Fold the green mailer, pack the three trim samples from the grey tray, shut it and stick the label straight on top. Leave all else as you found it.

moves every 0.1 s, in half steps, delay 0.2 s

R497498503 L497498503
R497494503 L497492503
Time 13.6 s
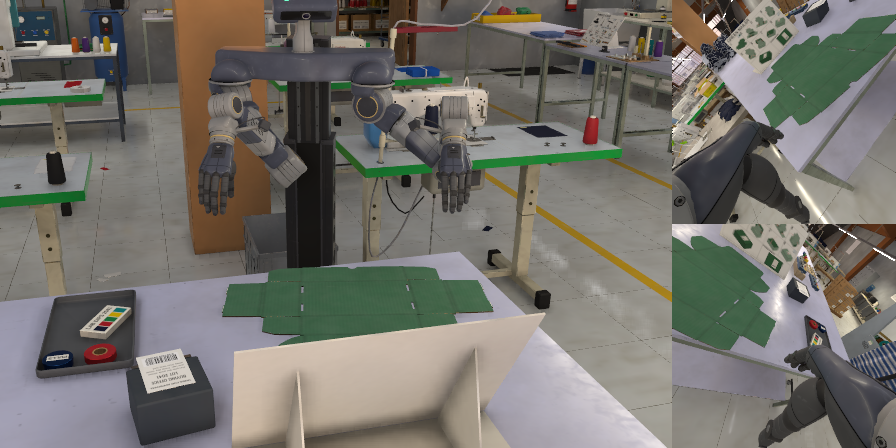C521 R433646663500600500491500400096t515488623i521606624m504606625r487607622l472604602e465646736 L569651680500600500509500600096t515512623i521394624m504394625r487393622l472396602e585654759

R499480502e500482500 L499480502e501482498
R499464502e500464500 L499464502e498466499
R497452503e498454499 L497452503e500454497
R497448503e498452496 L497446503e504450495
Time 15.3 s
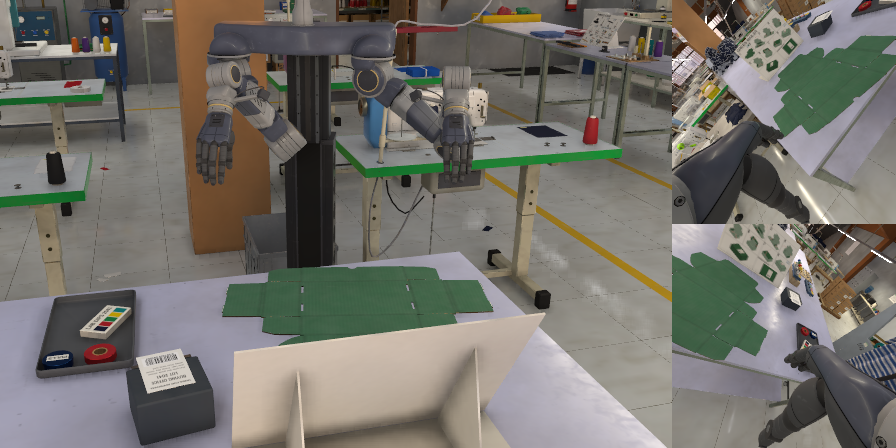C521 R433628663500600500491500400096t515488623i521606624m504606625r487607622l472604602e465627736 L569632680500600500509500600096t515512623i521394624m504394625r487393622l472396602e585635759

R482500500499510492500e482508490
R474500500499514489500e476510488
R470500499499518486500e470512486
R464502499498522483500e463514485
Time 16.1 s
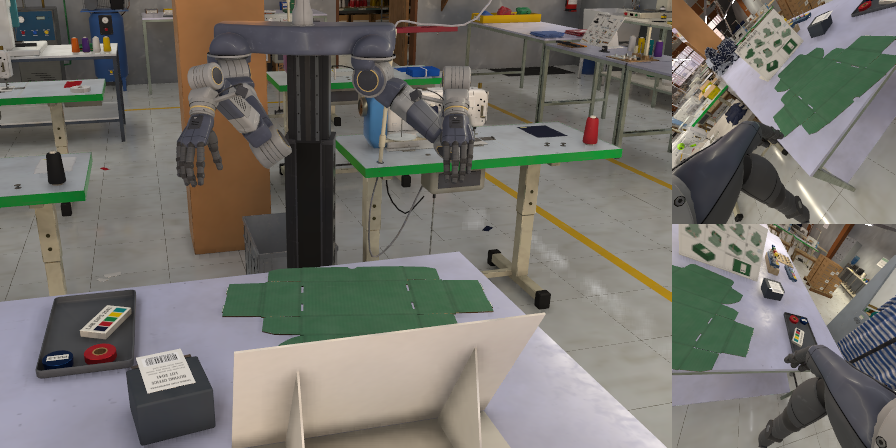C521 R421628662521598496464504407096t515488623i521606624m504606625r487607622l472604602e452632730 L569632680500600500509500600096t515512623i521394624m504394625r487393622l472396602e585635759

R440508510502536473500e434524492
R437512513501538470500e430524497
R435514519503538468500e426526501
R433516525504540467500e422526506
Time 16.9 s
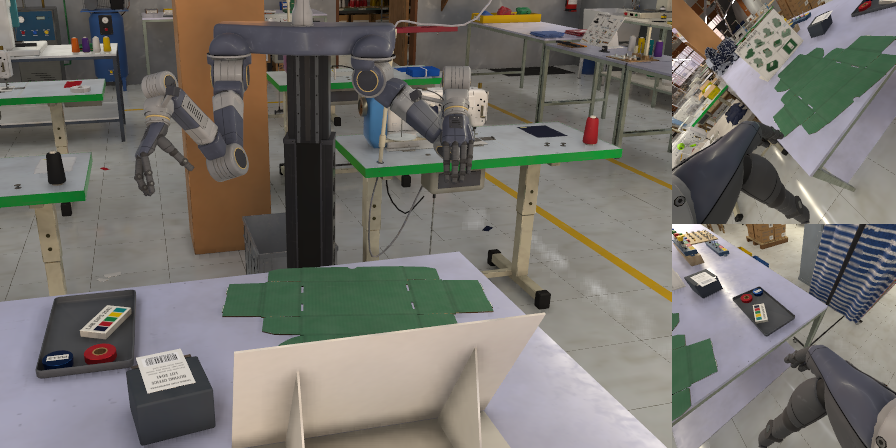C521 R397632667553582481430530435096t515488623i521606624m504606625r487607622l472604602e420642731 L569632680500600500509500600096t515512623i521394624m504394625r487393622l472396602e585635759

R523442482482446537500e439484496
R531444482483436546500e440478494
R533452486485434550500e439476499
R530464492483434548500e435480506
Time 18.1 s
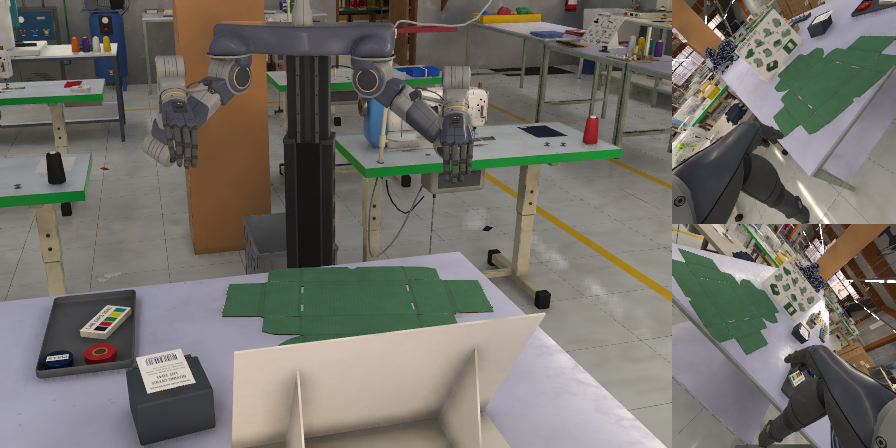C521 R412623666491598483553490416096t515488623i521606624m504606625r487607622l472604602e376631742 L569632680500600500509500600096t515512623i521394624m504394625r487393622l472396602e585635759

R523558545506450508500e452484548
R519560549507454504500e458484548
R516560552507460498500e461484550
R512556554507466495500e465486549
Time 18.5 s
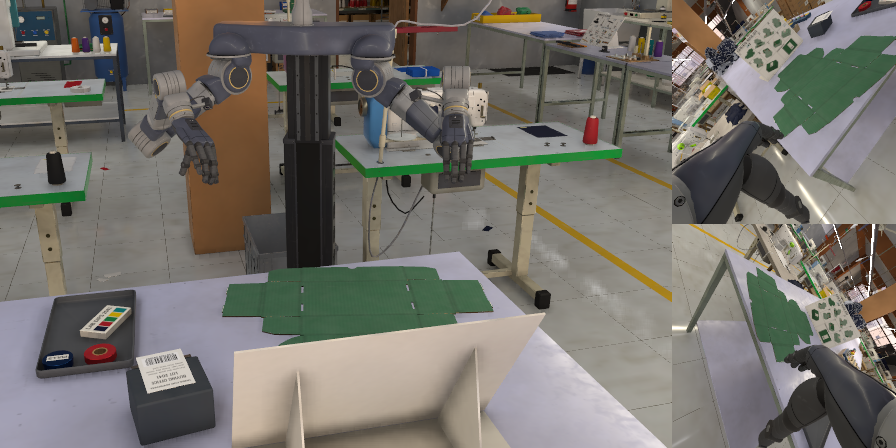C521 R416636675490598483581498442096t515488623i521606624m504606625r487607622l472604602e366628752 L569632680500600500509500600096t515512623i521394624m504394625r487393622l472396602e585635759

R509552555509470492500e470486545
R508548553509474489500e475486542
R507542550507480488500e480486540
R507538548507484488500e482488537
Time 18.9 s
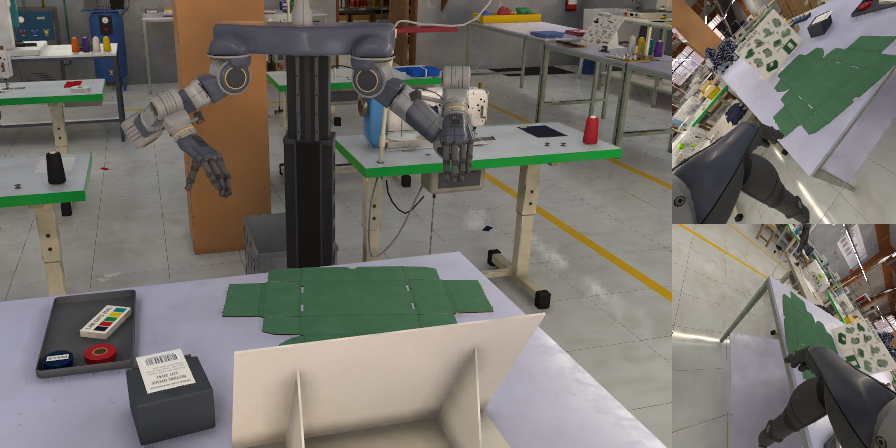C521 R419649688500599488593496464096t515488623i521606624m504606625r487607622l472604602e359625763 L569632680500600500509500600096t515512623i521394624m504394625r487393622l472396602e585635759

R505532544507486488500e484486531
R505526538506490489500e488490527
R503522531506494489500e491492524
R503518528505496491500e493494520
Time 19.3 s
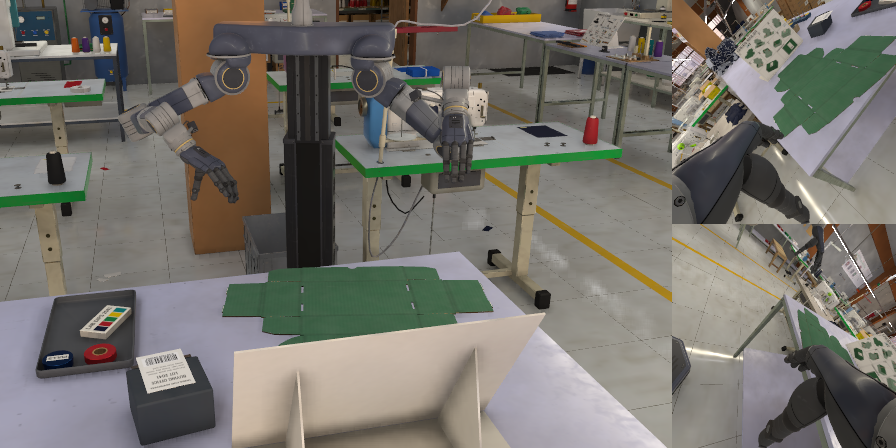C521 R421656697509599493596489472096t515488623i521606624m504606625r487607622l472604602e355622771 L569632680500600500509500600096t515512623i521394624m504394625r487393622l472396602e585635759

R502512523504496493500e494496516
R502508517502498494500e497498510
R500504510e498496506
hold
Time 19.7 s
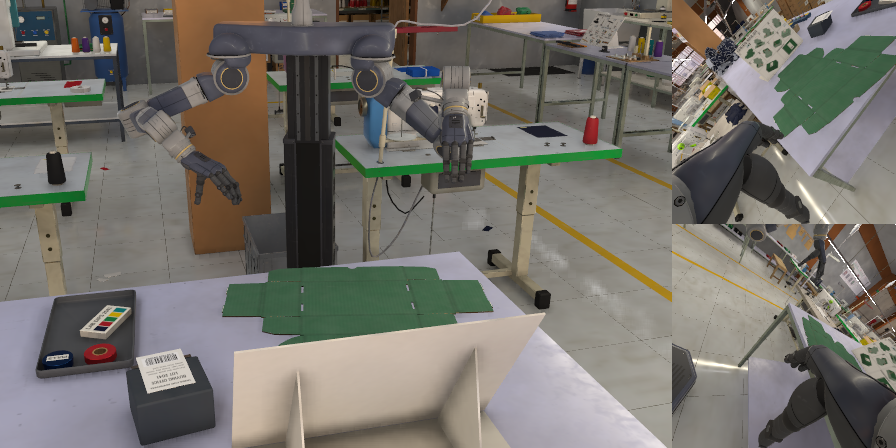C521 R422659701514599496595485474096t515488623i521606624m504606625r487607622l472604602e354621775 L569632680500600500509500600096t515512623i521394624m504394625r487393622l472396602e585635759

R500500503500498500500
hold
hold
hold
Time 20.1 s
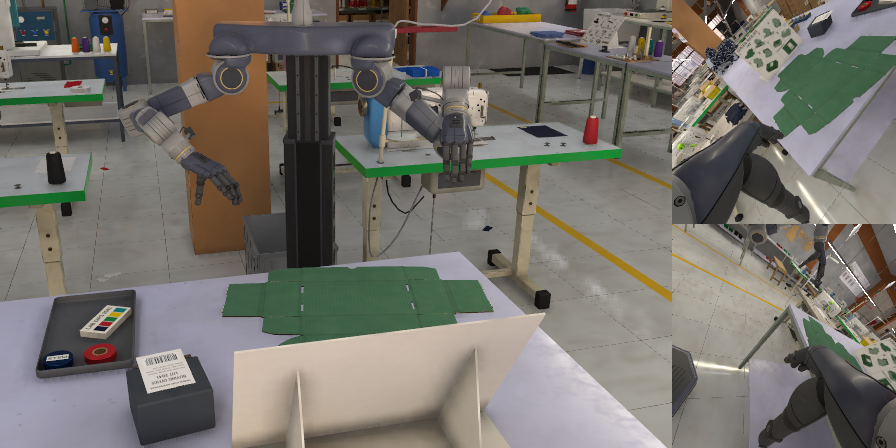C521 R422659702515599496596485475096t515488623i521606624m504606625r487607622l472604602e354621775 L569632680500600500509500600096t515512623i521394624m504394625r487393622l472396602e585635759

hold
hold
R499498504
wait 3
Lm500503500
Li498500500m500520498r500513502l500503502
Li496500500m500547483r500540494l502524507
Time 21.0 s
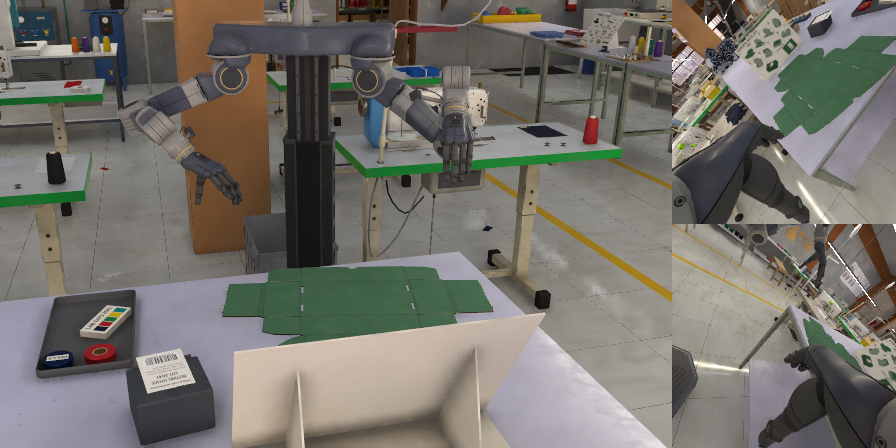C521 R422659702515599496596485475096t515488623i521606624m504606625r487607622l472604602e354621775 L569632680500600500509500600096t515512623i521394624m504394625r487393622l472396602e585635759

Li495500500m502555459r502560468l506556494
Lm503537455r503549450l507560465
Li498500500m502514469r503522455l504535454
Ll501507468
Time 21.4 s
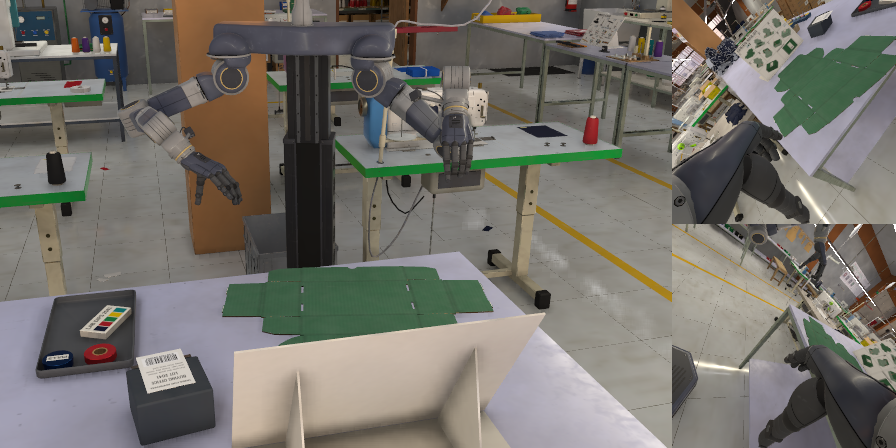C521 R422659702515599496596485475096t515488623i521606624m504606625r487607622l472604602e354621775 L569632680500600500509500600074t515512623i517395624m505451595r488449602l476441604e585635759

Lm500500496l500499487
Lr500500497
Rm500497500 Ll501500497
Ri498500500m500480498r500487501l500497502
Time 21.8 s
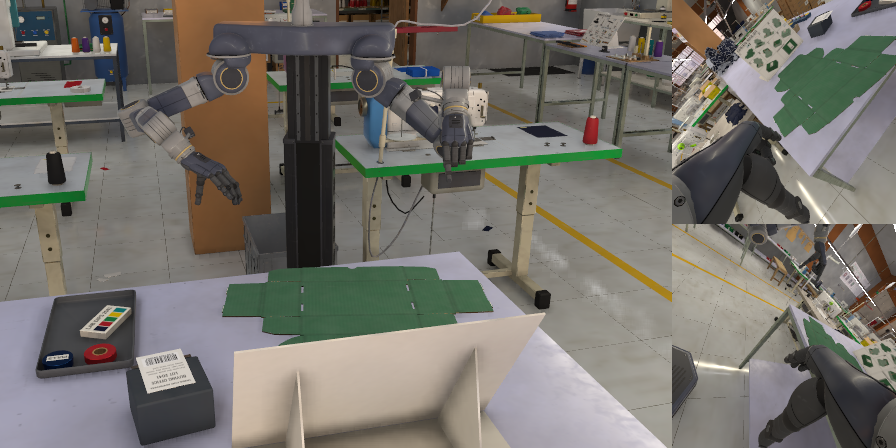C521 R422659702515599496596485475096t515488623i521606624m504606625r487607622l472604602e354621775 L569632680500600500509500600072t515512623i515394624m506456574r490460567l478461562e585635759

Ri496500500m500453483r500460494l502476507
Ri495500500m502445459r502440468l506444494
Rm503463455r503451451l507440465
Ri498500500m502486469r503478455l504465454
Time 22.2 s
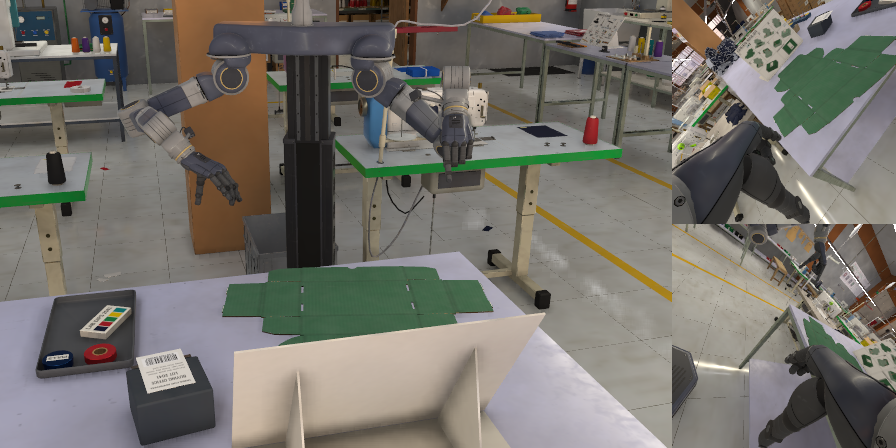C521 R422659702515599496596485475079t515488623i517606624m504557606r487562612l474573609e354621775 L569632680500600500509500600072t515512623i515394624m506456574r490460566l479461560e585635759

Rl501493468
Rl500501487
Rt500501500i500498500m500500499r500500497l501501495 Lt500498500i500501500
Rt500510501i500490501 L469508500500512500500t500496501i500504501
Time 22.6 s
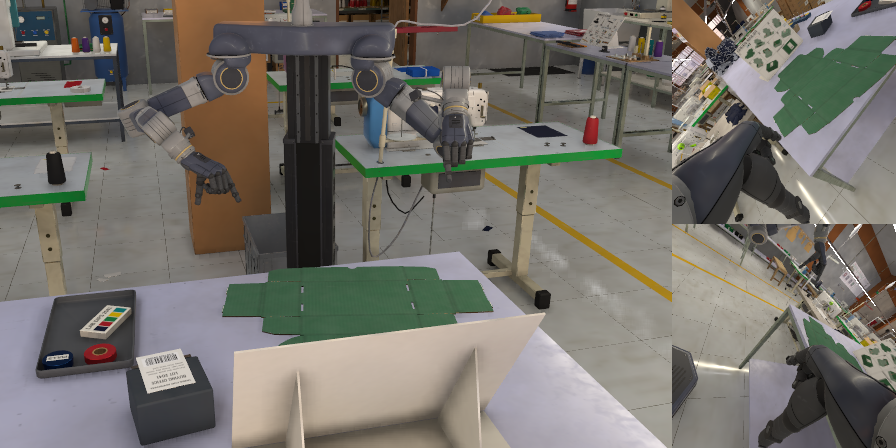C521 R422659702515599496596485475072t515488623i515605624m506543575r490540568l478539563e354621775 L569632680500600500509500600072t515512623i515394624m506456574r490460566l479461560e585635759

R502500501498502499500t500514501i500487501 L427520497500526500500t500495501i500505501
Rt500514499i500485494 L403526495500534500500t500496501i500504501
Rt500512493i500486487 L399526494500538500500t500496501i500505501e481514479
Rt500513485i500489484 L400526495500538500500t500495501i500505501e481510476
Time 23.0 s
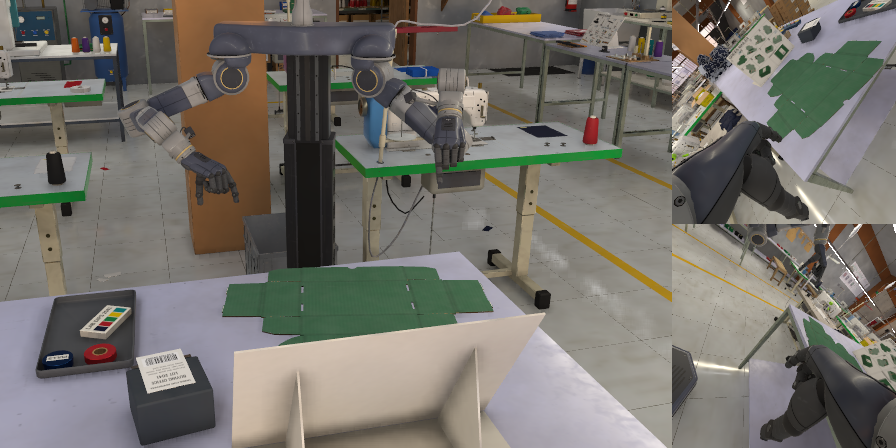C521 R422659702515599495595484474054t515500624i515593625m506543575r490540566l479539560e354621776 L559635679500600500521500598065t515508624i515399625m506456574r490460566l479461560e582638756

Rt501512491i500498501m500500499l500500499 L399526497500538500500t500499500i500502500e479510472
Rt500499498i500501500 L400526495499536502500t500496500i500504500e477510471
Rt500501496i500498497 L400526495499536502500t500495500i500504500
Rt500506496i501491495m500500499r500500499l500500499 L400526495500536500500t500496500i500505500
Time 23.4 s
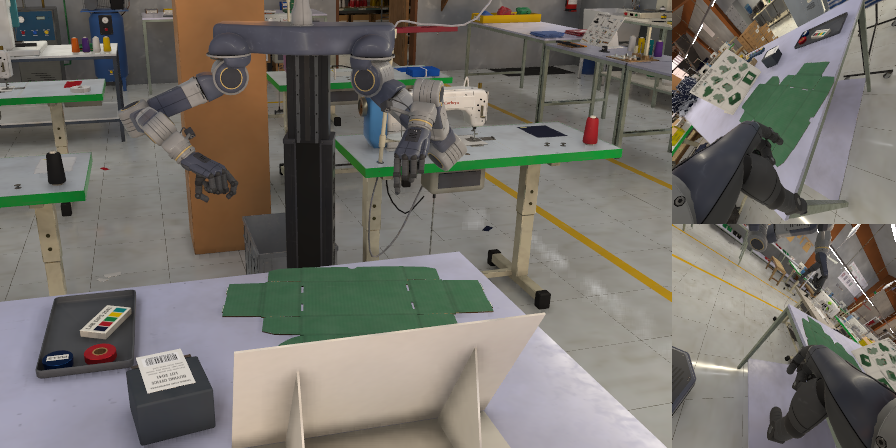C521 R422659702515599495595484474032t516516613i515581615m506543574r490540566l479539560e354621776 L537641677501600501548499588059t515504625i515404626m506456574r490460566l479461560e577640750

Rt499499499i500501499 L400526495500538500500t500496500i500504499
Rt499499501i500500499m500500501r499500500l500500501 L403526495499538502500t500495498i499504497
Rt500505500i501495498m500500499r500501499l500500499 L403528495499536502500t500497498i500505492e472496459
Rt501501496i500500497m500500501r500500501l500500501 L402526496499536502500t500496494i500504492e470492454
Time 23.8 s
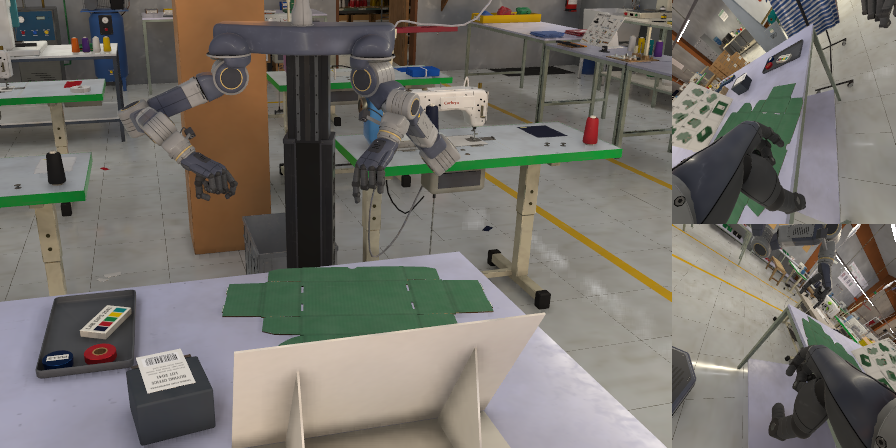C521 R422659702515599495595484474031t515515611i516578611m506543573r490540565l479539559e354621776 L512648675501600500573499568048t515497624i515411624m506456574r490460566l479461560e571640741

Rt500502498i500498499m500500499r500501500l500500499 L400526495499538502500t500495492i500504493e463490451
Rt500497497i499504499m500500501r500500501l500500501 L401526493500536500500t501490485i500504492
Ri500503499 L403526495500536500500t499495491i500505493
L432518498499526502500t500496493i501503494
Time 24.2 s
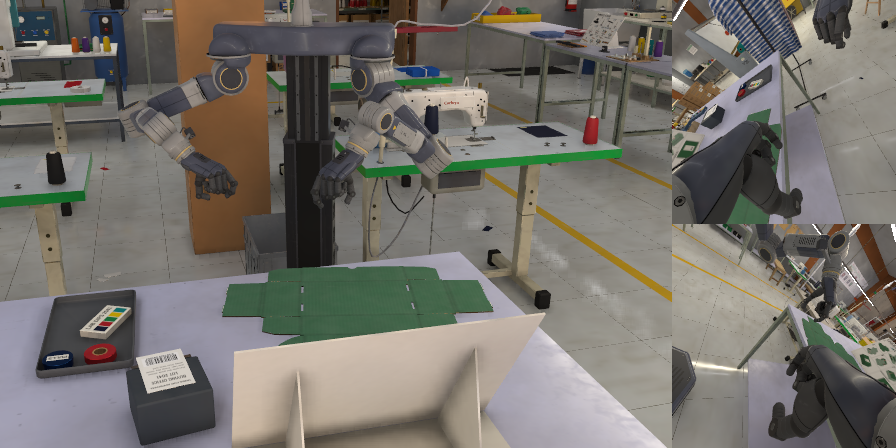C521 R422659702515599495595484474027t515517608i516576609m506543573r490541565l478539559e354621776 L490654674501600501589499545036t516489614i515418614m506456574r490460566l479461560e563638731

L473506501t499498500i500503499m500500499r500500499l500500499
Lt500501500i500500499m500501500r499500500l500500499
Lt500500499i500500499l500500501
Lm500500501r500500501l500500501
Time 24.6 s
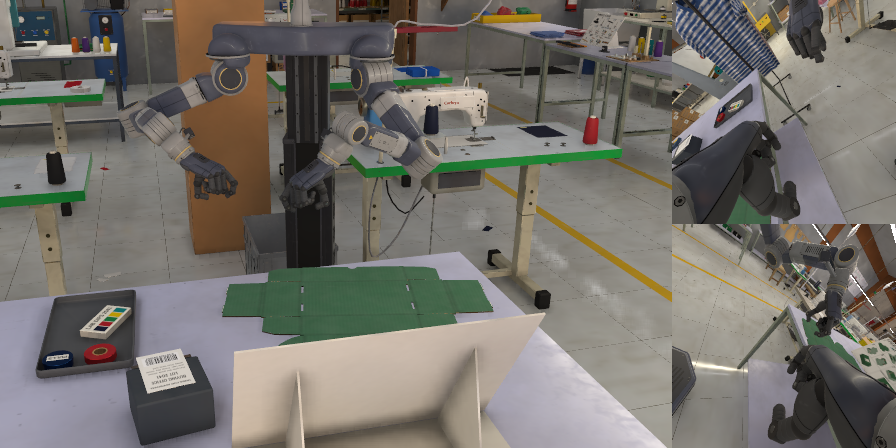C521 R421659702515599495595484474030t516516607i516579608m506543574r490540566l478539560e354621776 L481657673501600500594499534031t515485609i516422609m506456574r490460565l479461559e558637726

Lt500499498
hold
hold
L503498503
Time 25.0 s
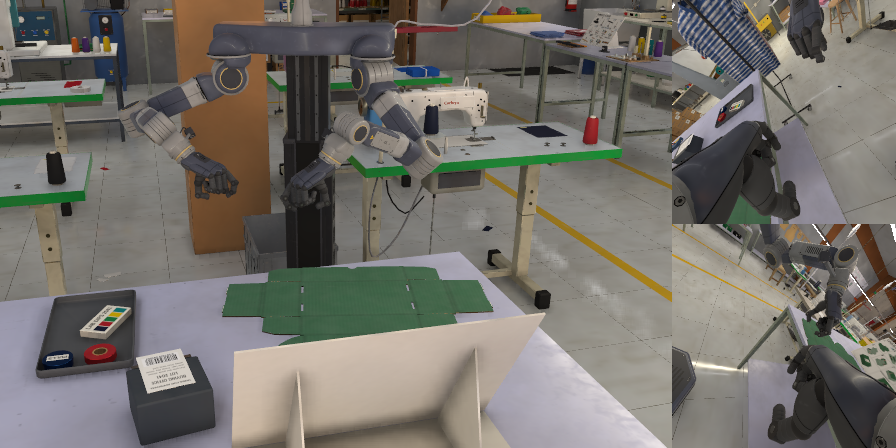C521 R422659702515599495595484474030t516516607i516579608m506543574r490540566l478539560e354621776 L481656673500600500594500534030t516485607i516422608m506457575r490460566l479461560e558637727

hold
hold
hold
B501501500
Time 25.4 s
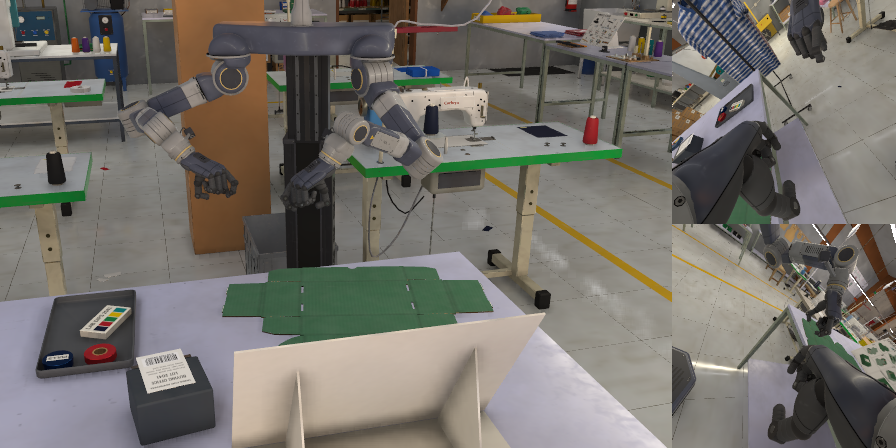C521 R422659702515599495595484474030t516516607i516579608m506543574r490540566l478539560e354621776 L481656673500600500594500534030t516485607i516422608m506456575r490460566l479461560e558637727

B506503502
B515507504
B525512507
B534517509
